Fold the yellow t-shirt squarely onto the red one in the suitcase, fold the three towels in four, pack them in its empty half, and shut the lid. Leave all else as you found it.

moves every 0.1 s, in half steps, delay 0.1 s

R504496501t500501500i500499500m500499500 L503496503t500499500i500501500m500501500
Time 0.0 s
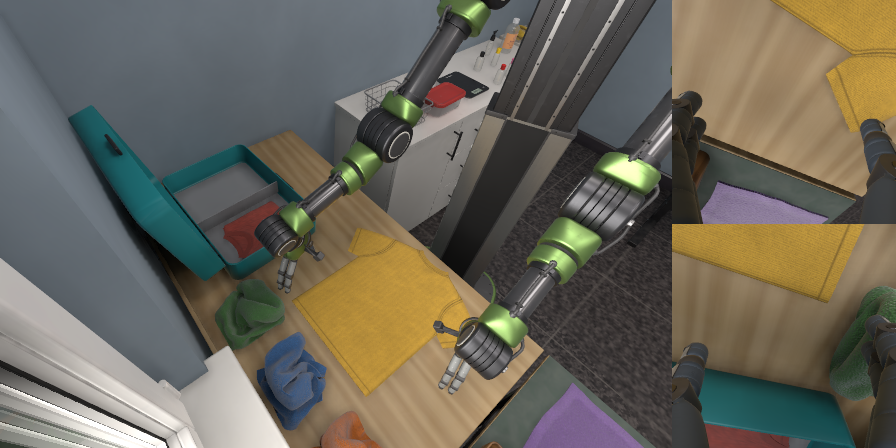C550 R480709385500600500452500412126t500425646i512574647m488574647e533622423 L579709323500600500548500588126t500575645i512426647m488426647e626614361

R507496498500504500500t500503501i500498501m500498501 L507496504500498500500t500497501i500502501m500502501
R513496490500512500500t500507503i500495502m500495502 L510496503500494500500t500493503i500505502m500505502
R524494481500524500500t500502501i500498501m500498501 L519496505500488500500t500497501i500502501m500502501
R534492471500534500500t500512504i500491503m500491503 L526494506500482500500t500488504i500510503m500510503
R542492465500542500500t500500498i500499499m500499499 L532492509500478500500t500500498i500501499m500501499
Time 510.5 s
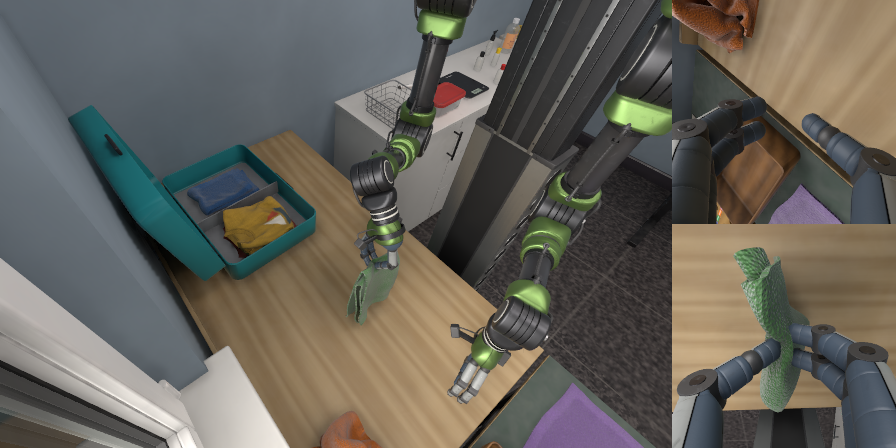C550 R529675371491599493435500576004t500490641i512511644m488510644e559650461 L574702304461580454541560569029t500524646i512477647m488477647e637649389

R462440547492510506500
R459444551491510508500
R459448549493510509500
R465456544496508507500
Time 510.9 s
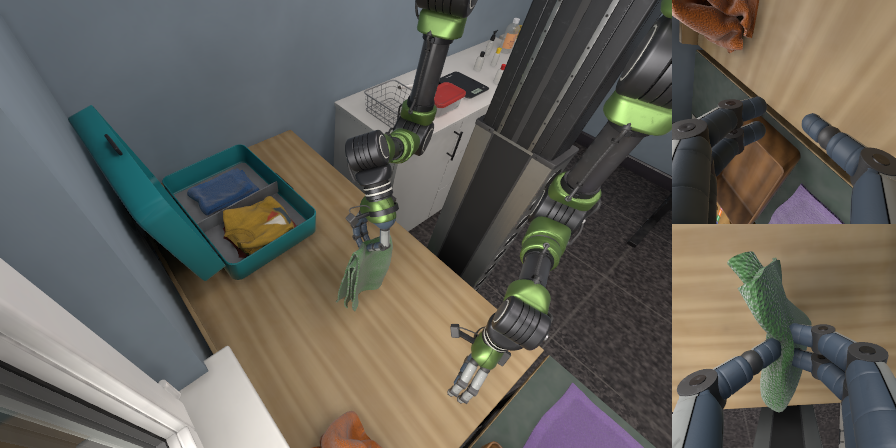C550 R522666378487599489439501579004t500490641i512511644m488510644e561650464 L574702304461580454541560569029t500524646i512477647m488477647e637649389

R471462537496508505500
R480474526
hold
hold
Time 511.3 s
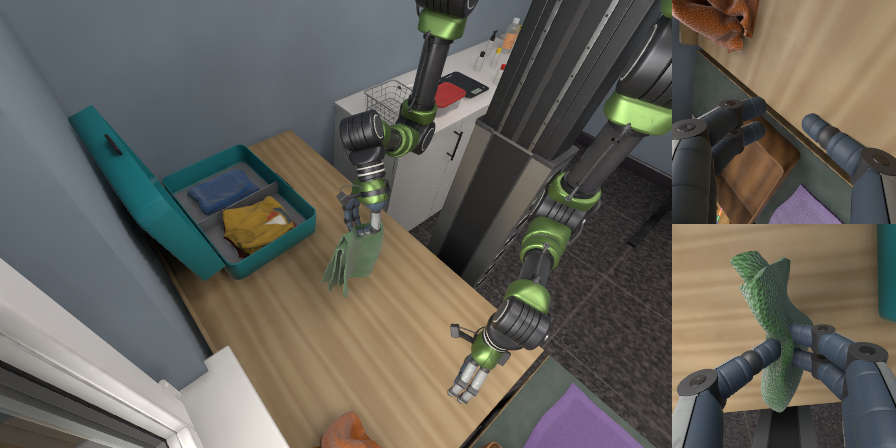C550 R517661383484598487442501581004t500490641i512511644m488510644e561650464 L574702304461580454541560569029t500524646i512477647m488477647e637649389

hold
hold
hold
hold
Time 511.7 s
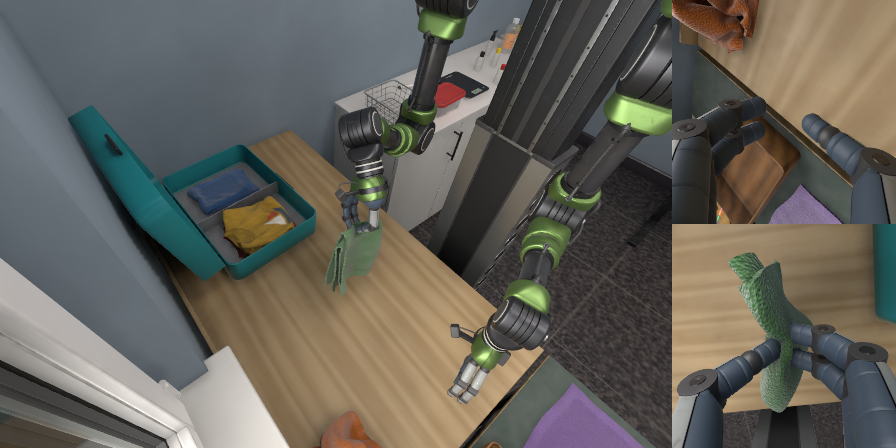C550 R517660384484598487442501581004t500490641i512511644m488510644e561650464 L574702304461580454541560569029t500524646i512477647m488477647e637649389

hold
hold
R486494519498504499500
R471490535496510499500
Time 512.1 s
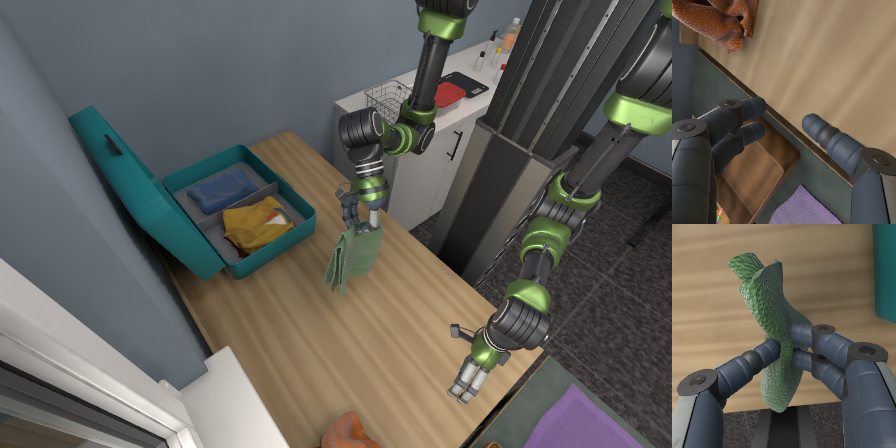C550 R517660384484598488442501581004t500490641i512511644m488510644e561650464 L574702304461580454541560569029t500524646i512477647m488477647e637649389

R454486558496518499500
R445484569494524498500
R436482579494528498500
R432480585494528498500
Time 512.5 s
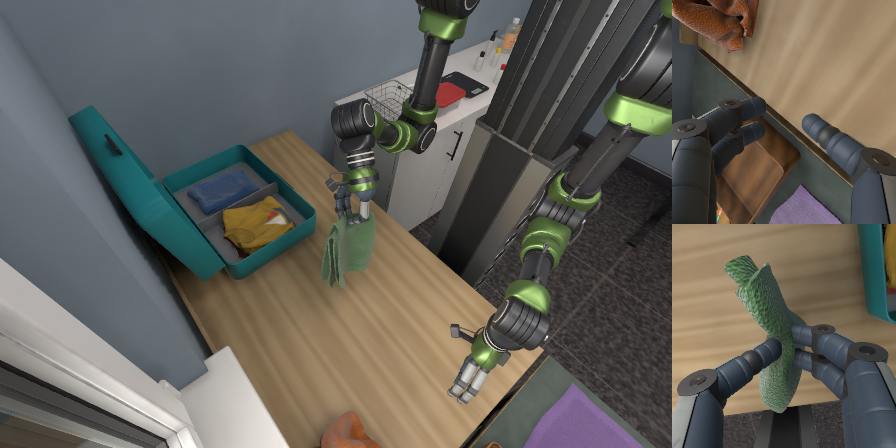C550 R510658392484598487450503586004t500490641i512511644m488510644e563650467 L574702304461580454541560569029t500524646i512477647m488477647e637649389

R429480588494528500500
R429480590494528500500
R429482590494530498500
R430482590494530498500
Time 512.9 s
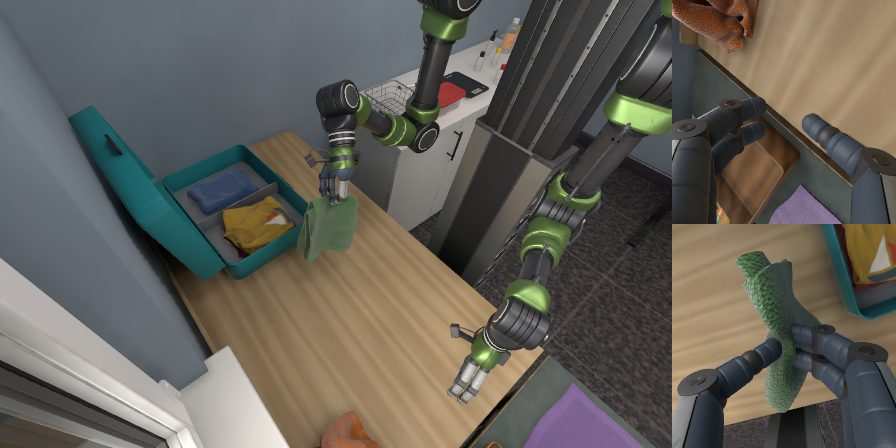C550 R498655405482597485463507593003t500490641i512511644m488510644e564650467 L574702304461580454541560569029t500524646i512477647m488477647e637649389

R434484591495534496500
R438486594495536495500m500479490
R443488596496542493500 L502498501
R447492597498544491500
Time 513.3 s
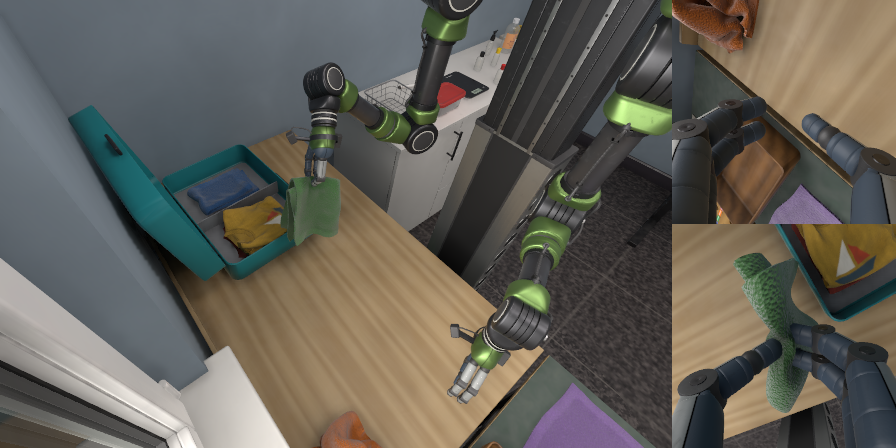C550 R488653420482597485481511598003t500490641i512511644m488511644e562650466 L574702304461580454541560569029t500524646i512477647m488477647e637649389

R453494599499548489500
R455496599499548489500
R454496601499550489500
R456496602499548489500
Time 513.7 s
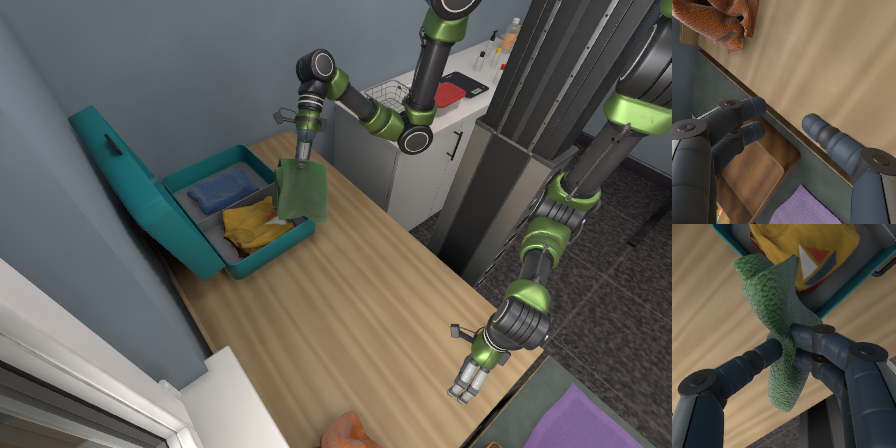C550 R480652435485598488507513599003t500491641i512511644m488511645e559650466 L574702304461580454541560569029t500524646i512477647m488477647e637649389

R461498601499548489500t500523487
R468500603499548489500
R480506605499550489500
R493510606501550490500i500479490m500478489
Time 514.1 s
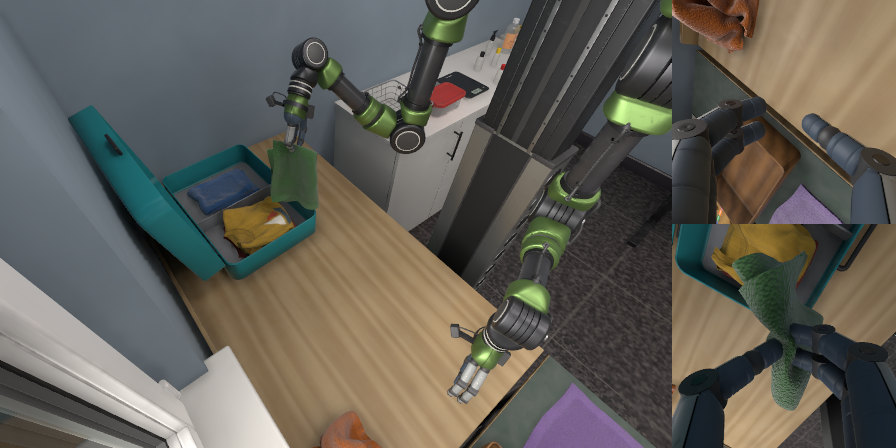C550 R473652452488599491533513593003t500491641i512511644m488511645e555649467 L574702304461580454541560569029t500524646i512477647m488477647e637649389

R507514608501550490500
R515516608502548492500
R519516607500548492500
R519516601502548492500
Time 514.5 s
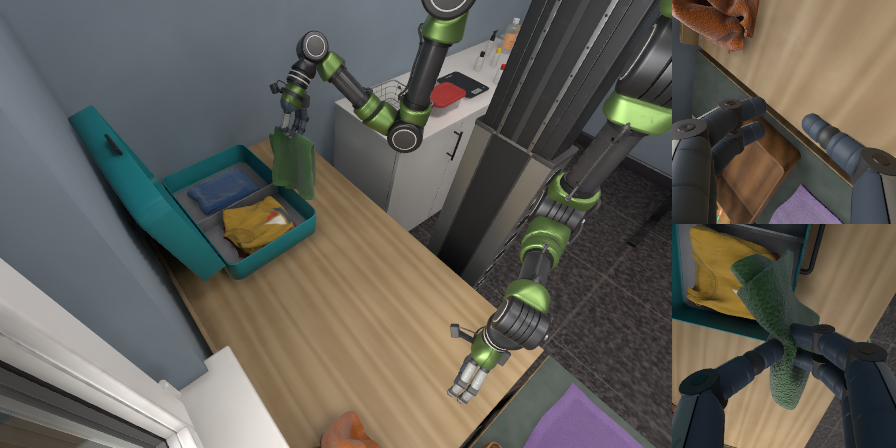C550 R474655469491599493557511581002t500492641i512511645m488511645e558650467 L574702304461580454541560569029t500524646i512477647m488477647e636649389

R518514590502542492500
R515514577502534494500m500477489
R512508553
hold
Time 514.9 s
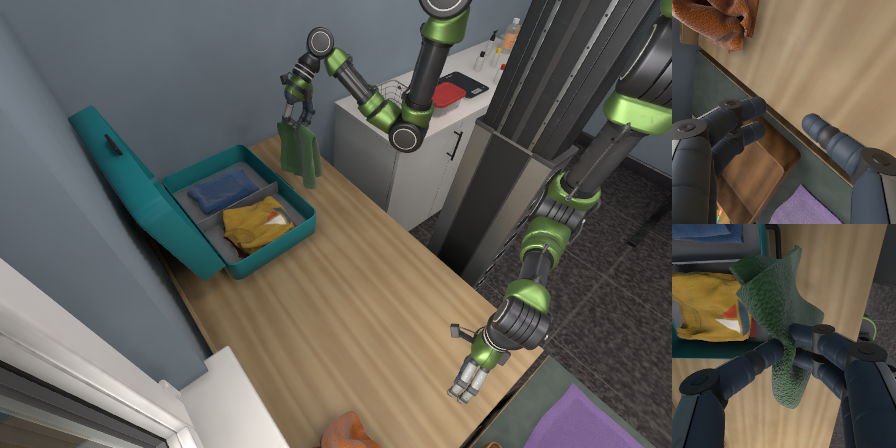C550 R476657483494600495574508567002t500492641i512511645m488511645e559650467 L574702304461580454541560569029t500524646i512477647m488477647e636649389

R504500509501504498500m500477488
hold
hold
hold
